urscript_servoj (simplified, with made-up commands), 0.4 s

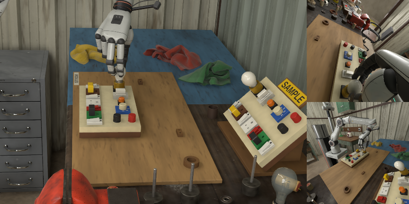R joints -10 31 70 -75 134 88, 615 -7 134, 1 -1 -100, -61 -79 0, 36, tips 21 37 177, 35 93 179, 8 94 178, -14 61 79, -31 59 72. Torso joints 329. Base. Camera 56 -1556 755, 37 83 -41, 92 -38 6
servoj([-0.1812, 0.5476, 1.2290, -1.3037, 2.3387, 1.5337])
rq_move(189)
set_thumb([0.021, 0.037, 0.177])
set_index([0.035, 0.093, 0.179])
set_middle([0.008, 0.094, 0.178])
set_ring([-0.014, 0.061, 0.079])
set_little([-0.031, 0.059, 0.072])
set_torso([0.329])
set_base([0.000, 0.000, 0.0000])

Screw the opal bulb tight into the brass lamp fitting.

servoj([-0.1690, 0.5863, 1.1760, -1.3291, 2.4267, 1.5268])
rq_move(216)
set_thumb([0.023, 0.047, 0.175])
set_index([0.032, 0.083, 0.176])
set_middle([0.008, 0.088, 0.176])
set_ring([-0.015, 0.061, 0.079])
set_little([-0.030, 0.059, 0.073])
set_base([0.000, 0.000, 0.0001])
